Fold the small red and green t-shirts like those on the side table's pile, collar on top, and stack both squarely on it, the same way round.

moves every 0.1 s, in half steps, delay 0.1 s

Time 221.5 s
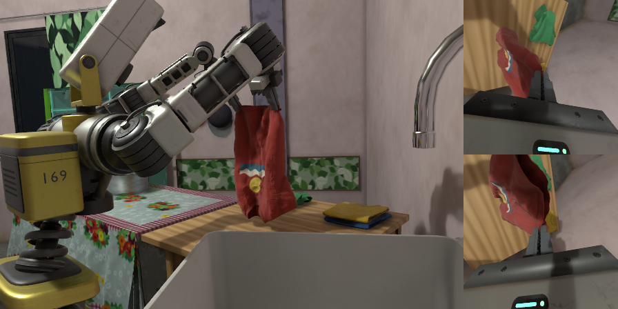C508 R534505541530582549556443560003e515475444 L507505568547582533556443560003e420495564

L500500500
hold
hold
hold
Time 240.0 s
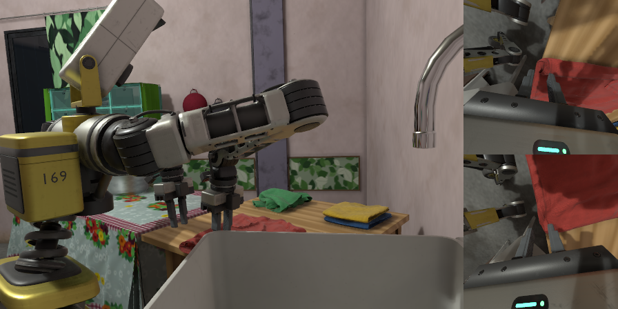C508 R490586484492599508563499577029e532504424 L459586514509599493563500578028e406538572

R510486506500468496500 L505488507500468500500
R510486506501468494500 L508488509498468499500
R513486505500468493500 L512488511498468499500
R515486506500468493500 L514488515501468498500
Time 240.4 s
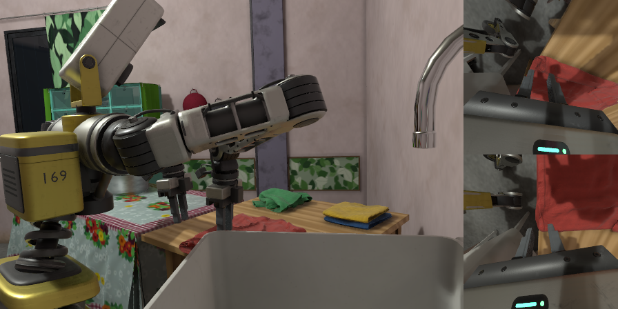C508 R492582485495600507543496590029e531502425 L460583516511599495543500590028e406536573

R518486506501468494500e496486500 L516490516501468498500
R519486507501470494500 L518490517500468500500
R519488507499470495500 L521490519500468500500
R521490508499468495500 L524490523500468500500
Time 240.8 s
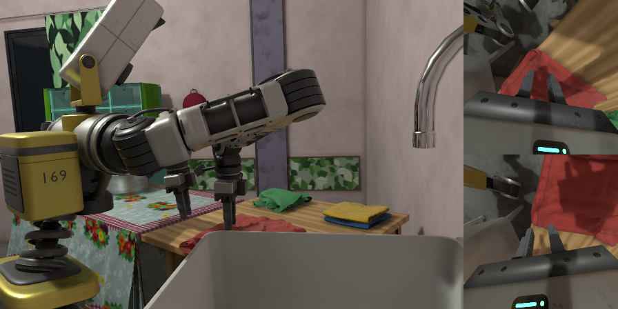C508 R496579487498600506521495598029e531499425 L464581520513599498520500598028e407535572

R524490507501468494500 L523492525501470498500
R526490508501468494500 L524492526501470498500
R527490506500468493500 L528492528500468500500
R528492507500470493500 L531494530500468500500
